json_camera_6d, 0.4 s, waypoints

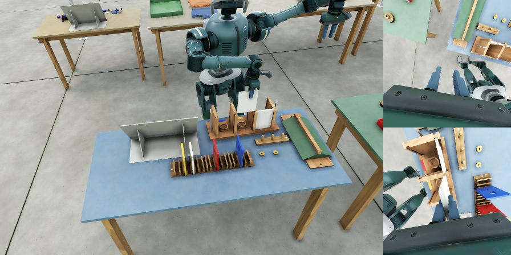R 328 -179 1466, 5 72 70, 15 68 -72, 8. L 734 -497 1425, 6 72 69, -98 16 -8, 30. Base. Camera 1203, -5 -72 -69
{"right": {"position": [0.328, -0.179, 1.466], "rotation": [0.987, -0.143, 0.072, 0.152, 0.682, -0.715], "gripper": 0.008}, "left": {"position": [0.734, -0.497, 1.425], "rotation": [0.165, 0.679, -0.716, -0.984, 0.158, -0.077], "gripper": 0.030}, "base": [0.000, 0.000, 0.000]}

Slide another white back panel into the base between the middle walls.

{"right": {"position": [0.327, -0.174, 1.471], "rotation": [0.987, -0.143, 0.072, 0.151, 0.682, -0.716], "gripper": 0.000}, "left": {"position": [0.734, -0.497, 1.425], "rotation": [0.165, 0.679, -0.716, -0.984, 0.158, -0.077], "gripper": 0.030}, "base": [0.000, 0.000, 0.000]}
